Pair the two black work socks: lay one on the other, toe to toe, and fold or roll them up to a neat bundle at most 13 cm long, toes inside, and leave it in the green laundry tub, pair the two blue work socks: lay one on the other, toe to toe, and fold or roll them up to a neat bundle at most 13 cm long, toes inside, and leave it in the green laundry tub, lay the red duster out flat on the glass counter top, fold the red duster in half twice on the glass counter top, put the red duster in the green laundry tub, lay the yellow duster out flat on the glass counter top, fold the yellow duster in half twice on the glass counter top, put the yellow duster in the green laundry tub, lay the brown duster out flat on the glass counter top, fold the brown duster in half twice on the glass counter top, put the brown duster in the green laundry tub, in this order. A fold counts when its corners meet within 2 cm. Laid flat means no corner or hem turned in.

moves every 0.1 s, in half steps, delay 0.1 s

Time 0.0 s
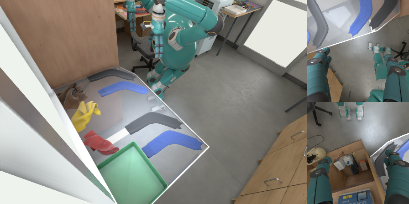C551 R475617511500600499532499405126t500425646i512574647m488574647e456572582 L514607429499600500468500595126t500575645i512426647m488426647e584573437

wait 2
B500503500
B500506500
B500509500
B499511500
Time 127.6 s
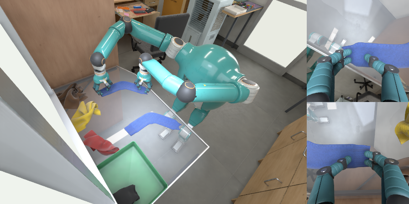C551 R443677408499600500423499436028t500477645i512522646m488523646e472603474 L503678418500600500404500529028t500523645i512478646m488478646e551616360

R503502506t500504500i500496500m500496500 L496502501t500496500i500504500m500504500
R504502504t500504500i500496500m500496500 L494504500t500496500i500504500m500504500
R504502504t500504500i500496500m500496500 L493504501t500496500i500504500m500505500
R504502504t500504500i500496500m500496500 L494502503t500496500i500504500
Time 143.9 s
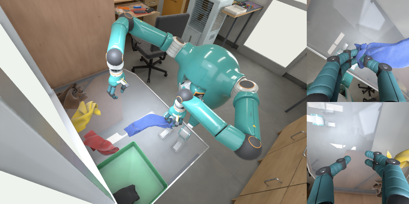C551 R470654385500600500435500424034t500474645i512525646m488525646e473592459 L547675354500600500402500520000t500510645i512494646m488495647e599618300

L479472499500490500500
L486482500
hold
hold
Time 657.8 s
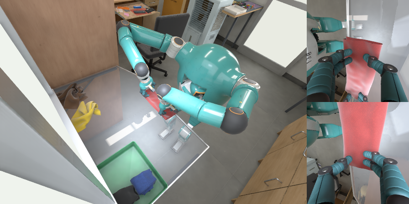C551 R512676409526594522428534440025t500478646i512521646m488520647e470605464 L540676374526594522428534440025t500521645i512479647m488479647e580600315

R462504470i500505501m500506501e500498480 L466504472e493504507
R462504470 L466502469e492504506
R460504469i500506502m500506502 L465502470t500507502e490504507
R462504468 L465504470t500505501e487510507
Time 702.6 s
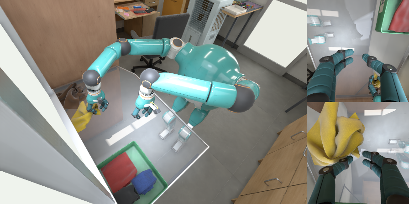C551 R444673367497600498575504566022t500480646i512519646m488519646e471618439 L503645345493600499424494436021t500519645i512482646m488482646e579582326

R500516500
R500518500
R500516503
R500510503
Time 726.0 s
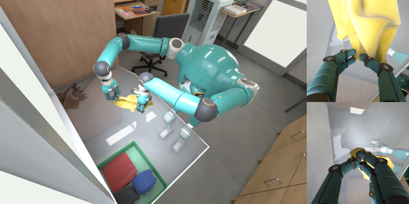C551 R463670389515599509566484573000t500500643i512504646m488494644e468619456 L505678378499600500547500588008t500512646i512488647m488487647e563609332

Lt500495500i500505500m500505500
Lt500496500i500505500m500505500
Lt500496500i500505500m500505500
Lt500496500i500506500m500505500
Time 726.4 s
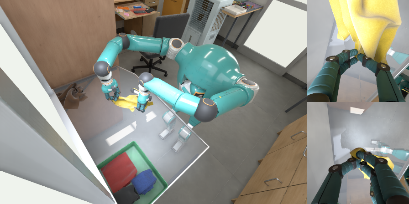C551 R463670389515599509566484573000t500500643i512504646m488494644e468619456 L505678378499600500547500588000t500507645i512492647m488493647e563609332

Lt500501500i500506500m500505500
Lt500500499i500507499m500506499
Lt500489495i500508496m500508496
L501508501t500480491i500513493m500513493
Lt500474486i500518490m500518490
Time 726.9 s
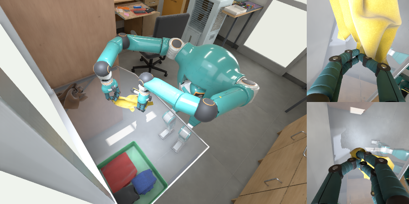C551 R463670389515599509566484573000t500500643i512504646m488494644e468619456 L505678378499600500547500588000t500506645i512496647m488496647e563609332

Li500518490
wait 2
R503486503 L504486496499504499500
R509474506500502503500 L508466491499508499500
R511466508499504504500 L510452490500508500500
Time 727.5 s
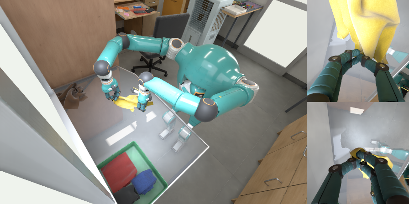C551 R463668389515599509566484573000t500500643i512504646m488494644e468619457 L505676378500600500549500587000t500505645i512497647m488496647e563609332

R511466508 L511452489500508500500
R513466510500504503500 L511450489500510500500
R516464510500504503500e503474514 L513448490500510500500
R523458511497504500500e503474514 L517446489501510499500
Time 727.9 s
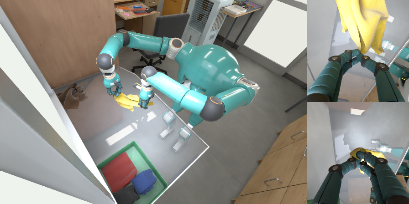C551 R466660391512599507569486571000t500500643i512504646m488494644e468614460 L508664375500600500555500583000t500505645i512497646m488496647e567602329

R528452511497504497500 L521444487503510497500
R533450513496506496500 L523442483503510494500
R535448513496506496500 L525440483503510494500e524468487
R537448514496504496500 L525440483503512497500e524468487
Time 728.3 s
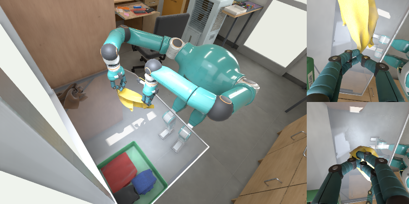C551 R472650394514599504571487569000t500500643i512504646m488494644e469611463 L512653373502600502561497579000t500505645i512497646m488496647e570598326

R537448514497504497500 L525440486503512497500e521472490
R538446515499506496500 L527440484504510496500
R540448517497506494500 L527444487504510496500
R541446518496504496500 L530444490503510494500
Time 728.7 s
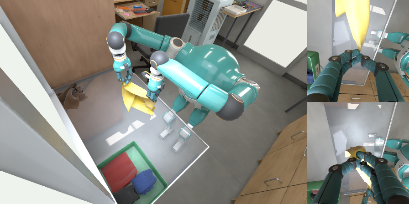C551 R481639397516599501573487567000t500500643i512504646m488494644e470606466 L518640369504600505567494574000t500505645i512497646m488496647e575591324

R542448520496504496500 L533444496503508494500
R547448521496506496500 L534446500504508496500
R548448522496506496500 L535448501506508494500
R548448522496504496500e510474518 L537448500506508494500
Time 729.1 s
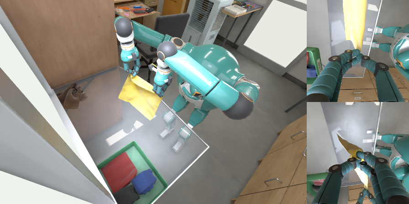C551 R492626402519598496576488564000t500500643i512504646m488494644e472601470 L527626369509599508572489569000t500505645i512497646m488496647e581586322

R550446521496504496500 L535448501506508494500e525462503
R550448521497506494500 L535448501506508494500e531454506
R545452520497506494500 L533450501504508496500
R527470513 L520470500
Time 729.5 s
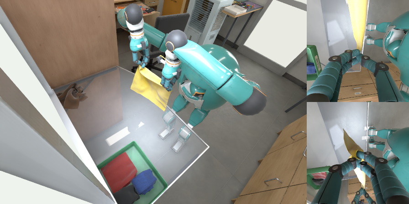C551 R501616406522597493577487562000t500500643i512504646m488494644e473597472 L533616369512599511575484564000t500505645i512497646m488496647e585580322

R507490504499500499500 L506490500
L499500499500500497500
hold
hold
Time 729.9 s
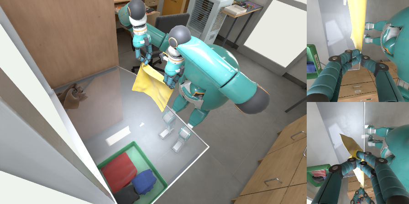C551 R503614407522597492578487562000t500500643i512504646m488494644e474595473 L535614369514598511576482563000t500505645i512497646m488496647e586578322

hold
hold
R500500500
hold
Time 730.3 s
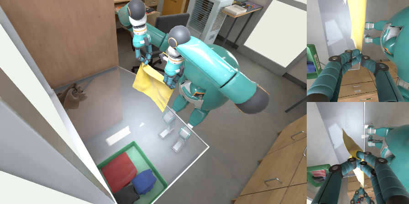C551 R503614407523597492578487562000t500500643i512504646m488494644e474596473 L535614369514598511576482563000t500505645i512497646m488496647e586578323

hold
hold
hold
hold
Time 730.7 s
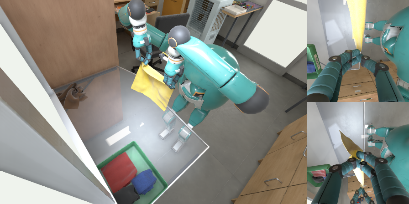C551 R503614407523597492578487562000t500500643i512504646m488494644e474596473 L535614369514598511576482563000t500505645i512497646m488496647e586578323

hold
hold
hold
hold
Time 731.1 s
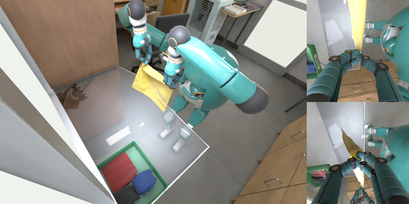C551 R503614407523597492578487562000t500500643i512504646m488494644e474596473 L535614369514598511576482563000t500505645i512497646m488496647e586578323

hold
hold
hold
hold
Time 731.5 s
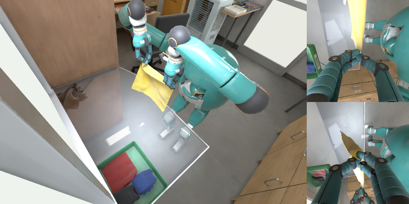C551 R503614407523597492578487562000t500500643i512504646m488494644e474596473 L535614369514598511576482563000t500505645i512497646m488496647e586578323

hold
hold
hold
hold
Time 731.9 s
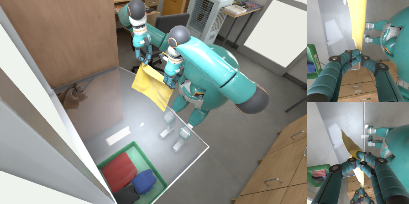C551 R503614407523597492578487562000t500500643i512504646m488494644e474596473 L535614369514598511576482563000t500505645i512497646m488496647e586578323

hold
hold
hold
hold
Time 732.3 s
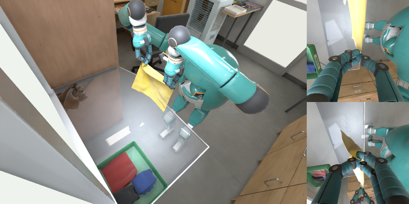C551 R503614407523597492578487562000t500500643i512504646m488494644e474596473 L535614369514598511576482563000t500505645i512497646m488496647e586578323

hold
hold
hold
hold
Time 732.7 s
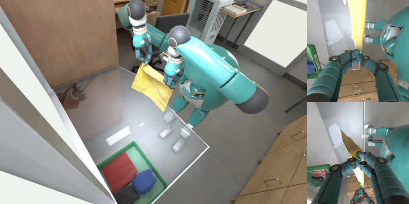C551 R503614407523597492578487562000t500500643i512504646m488494644e474596473 L535614369514598511576482563000t500505645i512497646m488496647e586578323

hold
R500500500508540497500
R500500500517578494500
R500500500521592493500
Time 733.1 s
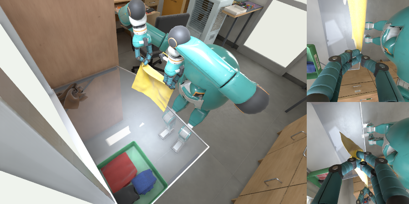C551 R503614407522597492588484545000t500500643i512504646m488494644e474595473 L535614369514598511576482563000t500505645i512497646m488496647e586578323

R500500500523594491500e507486510
R500500500523594491500
R500500500521594493500
R500500500521594493500
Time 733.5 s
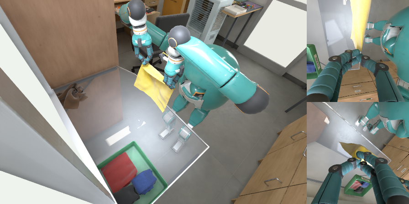C551 R503614407523597492594476476000t500500643i512504646m488494644e475593475 L535614369514598511576482563000t500505645i512497646m488496647e586578323

R500500500521594493500e509486508
R500500500521594493500
R501498501521594493500
R500500500523594491500
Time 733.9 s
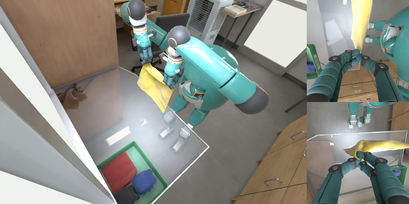C551 R503614407522597491554480418000t500500643i512504646m488494644e477590477 L535614369514598511576482563000t500505645i512497646m488496647e586578323

R500500500523594491500
R500500500521594493500e507488507
R500500500521594493500
R500500500521594493500
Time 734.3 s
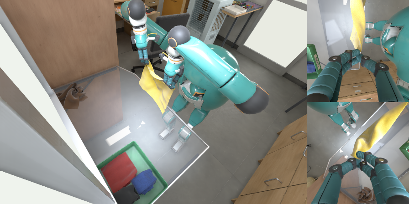C551 R503614407523597492487495401000t500500643i512504646m488494644e478589478 L535614369514598511576482563000t500505645i512497646m488496647e586578323

R500500500521588493500
R500500500513556496500
R500500500504520499500
hold
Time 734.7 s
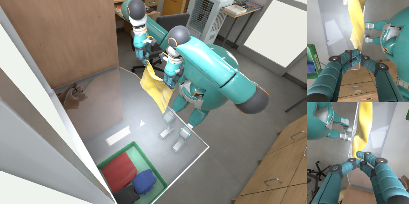C551 R503614407523597492441507420000t500500643i512504646m488494644e478587478 L535614369514598511576482563000t500505645i512497646m488496647e586578323

hold
hold
hold
hold
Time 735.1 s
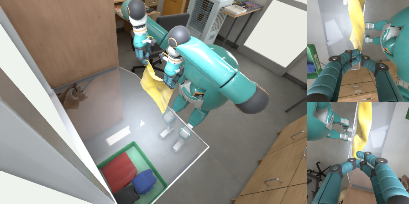C551 R503614407523597492440507420000t500500643i512504646m488494644e478587478 L535614369514598511576482563000t500505645i512497646m488496647e586578323

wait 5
R511500511506502500500 L516502507
R523502523511504500500 L531502514501500499500
R527502527514504500500 L538502515503500497500
R526502528514502500500 L537502517
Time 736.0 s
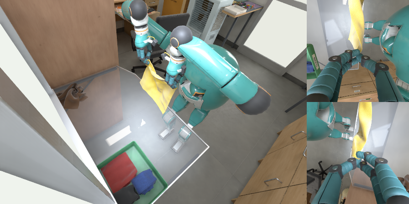C551 R506614409523597495439510421000t500500643i512504646m488494644e478587478 L538614371514598511576482563000t500505645i512497646m488496647e588578321

R527502527516502499500e504490501 L534504517503500497500
R524504524513504499500 L533502515
R516502516508502500500 L521502510
L508502503501500499500
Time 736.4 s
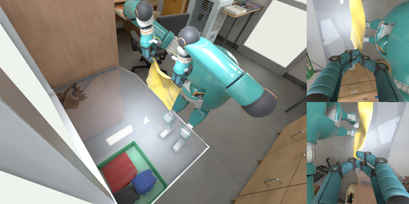C551 R512615416523597505437519424000t500500643i512504646m488494644e479585479 L546615375516598513575480563000t500505645i512497646m488496647e591578319

hold
L499500499
hold
hold
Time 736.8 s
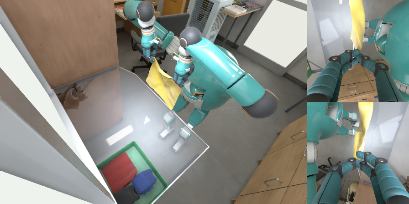C551 R512615416523597506438520424000t500500643i512504646m488494644e479585479 L547615375516598513575479563000t500504645i512497646m488496647e591578319

hold
hold
hold
hold
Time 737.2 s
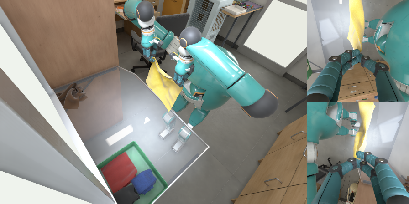C551 R512615416523597506438520424000t500500643i512504646m488494644e479585479 L547615375516598513575479563000t500504645i512497646m488496647e591578319

hold
hold
hold
hold
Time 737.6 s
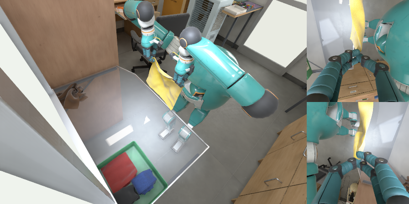C551 R512615416523597506438520424000t500500643i512504646m488494644e479585479 L547615375516598513575479563000t500504645i512497646m488496647e591578319

hold
hold
hold
hold
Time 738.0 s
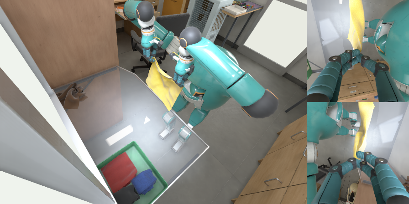C551 R512615416523597506438520424000t500500643i512504646m488494644e479585479 L547615375516598513575479563000t500504645i512497646m488496647e591578319

hold
hold
hold
hold
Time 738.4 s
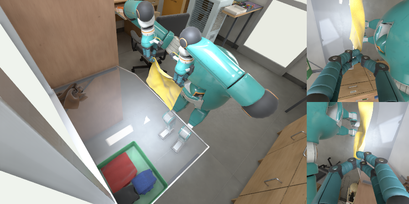C551 R512615416523597506438520424000t500500643i512504646m488494644e479585479 L547615375516598513575479563000t500504645i512497646m488496647e591578319

hold
hold
hold
hold
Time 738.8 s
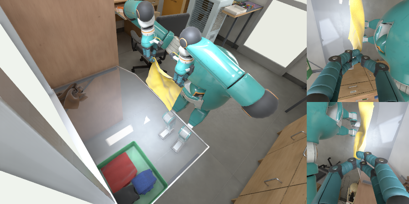C551 R512615416523597506438520424000t500500643i512504646m488494644e479585479 L547615375516598513575479563000t500504645i512497646m488496647e591578319

hold
hold
hold
hold
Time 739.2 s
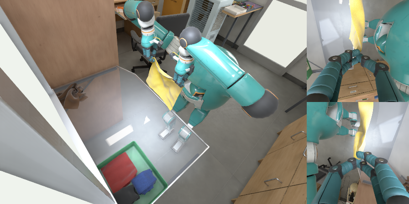C551 R512615416523597506438520424000t500500643i512504646m488494644e479585479 L547615375516598513575479563000t500504645i512497646m488496647e591578319

hold
hold
R513506510503502500500 L514504508e508492500
R526510520 L530510515
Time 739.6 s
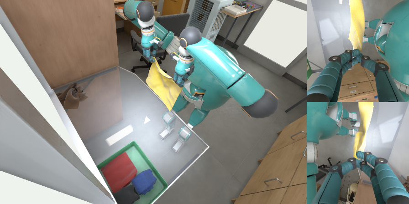C551 R512615416523597506438520424000t500500643i512504646m488494644e479585479 L547615375516598513575479563000t500504645i512497646m488496647e591578319

R530512524504502501500 L537512517501500499500
R530512524504502501500 L535512518
R530512524504504501500 L534512517
R528510523504504501500 L533512515501500499500
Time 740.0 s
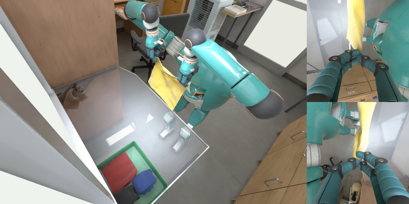C551 R518617421522597509436521426000t500500643i512504646m488494644e480586481 L554617378517598514575478563000t500504645i512497646m488496647e594577317

R520506514 L521508510
L507502504
hold
hold
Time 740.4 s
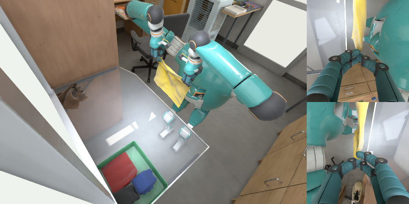C551 R522619424522597510435522427000t500500643i512504646m488494644e480585482 L558619381517597515575478563000t500504645i512497646m488496647e596577316

hold
hold
hold
hold
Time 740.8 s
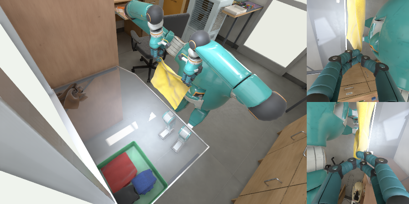C551 R522619424522597510435522427000t500500643i512504646m488494644e480585482 L558619381517597515575477563000t500504645i512497646m488496647e596577316

hold
hold
hold
hold
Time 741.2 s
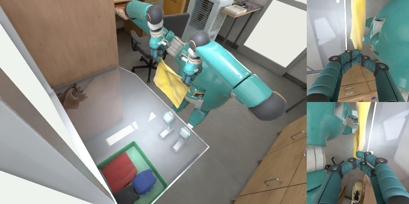C551 R522619424522597510435522427000t500500643i512504646m488494644e480585482 L558619381517597515575477563000t500504645i512497646m488496647e596577316

hold
hold
hold
hold
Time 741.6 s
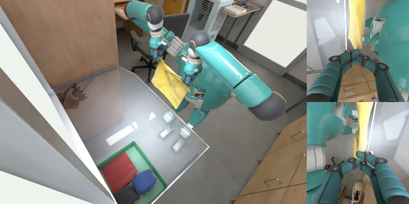C551 R522619424522597510435522427000t500500643i512504646m488494644e480585482 L558619381517597515575477563000t500504645i512497646m488496647e596577316

hold
hold
hold
hold
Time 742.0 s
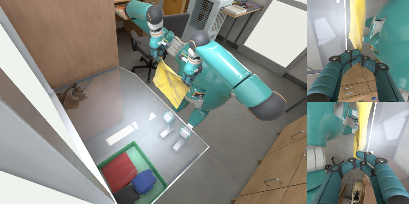C551 R522619424522597510435522427000t500500643i512504646m488494644e480585482 L558619381517597515575477563000t500504645i512497646m488496647e596577316

hold
hold
R503528503504502499500 L503528503503500497500
R504556504511504497500 L504556504506500494500e494526486
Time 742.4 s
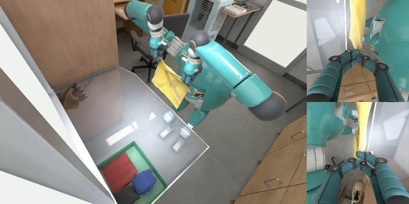C551 R522619424522597510435522427000t500500643i512504646m488494644e480585482 L558619381517597515575477563000t500504645i512497646m488496647e596577316

R504568504513504496500 L504568504506500491500e491530486
R504566504511504497500 L504566504506500491500e489532486
R501564501511506497500 L501564501507500493500e489536486
R494560494511506497500 L494560497506500494500
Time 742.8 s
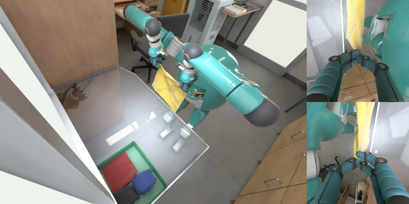C551 R523633425525595518433531432000t500500643i512504646m488494644e478589481 L559633382523595519573470561000t500504645i512497646m488496647e593586313

R482554485507504499500 L482554487504500496500
R470546479504500499500e490510487 L470546479
R462542473 L462540470
R456538468500500500500 L457538466
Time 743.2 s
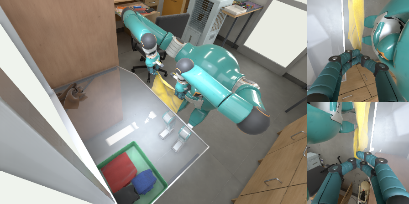C551 R519644422527594523433535435000t500500643i512504646m488494644e476592478 L555644379526594521572467561000t500504645i512497646m488496647e591592311

R455538463501500499500 L453538465
R453538462 L453538465501500499500
R453536465 L453536465e484524501
R452536466499500499500 L452534466e484518504
